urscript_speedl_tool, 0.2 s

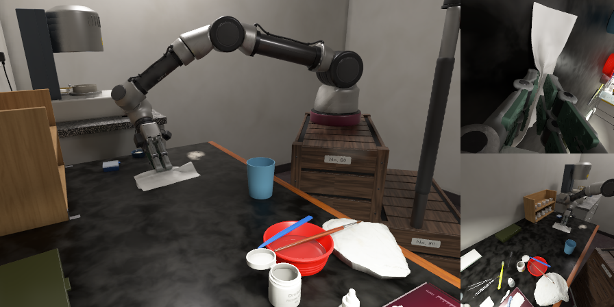R -222 345 922, 41 67 -62, 36 -74 -56, 10. Camera 376, -1 31 95, 100 3 0

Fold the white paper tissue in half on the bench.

speedl(in_tool([0.000, 0.000, 0.000, 0.00, 0.00, 0.00]), a=5)
rq_move(209)
